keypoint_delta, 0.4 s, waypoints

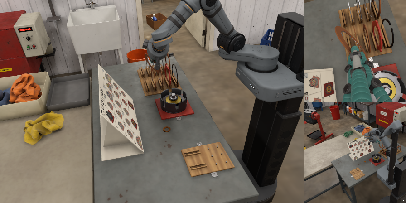R -30 621 1190, -15 70 70, 77 -35 53, 7. Base. Camera 1753, -4 60 80, 100 6 0

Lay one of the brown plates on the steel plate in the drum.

R562559394509448547481435538 B500500500
